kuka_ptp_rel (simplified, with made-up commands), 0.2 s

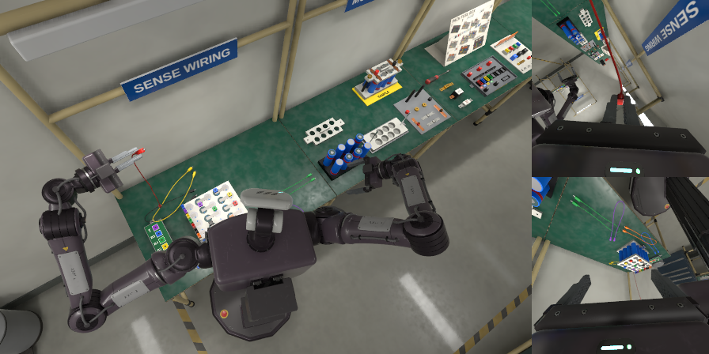R joints 32 147 -62 122 -19 68 46, 267 -418 448, 23 63 -74, -94 34 0, 110. L joints 109 113 -58 119 -39 63 67, 339 306 750, 49 -86 -15, 73 31 61, 11. Torso joints 831. Base. Camera -156 91 1560, 40 -15 -91, -21 -97 7

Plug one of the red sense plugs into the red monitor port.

L: PTP_REL {A1 -0.29, A2 -1.94, A3 3.49, A4 -1.42, A5 -1.83, A6 0.14, A7 1.70}
L: GRIP(0.0)
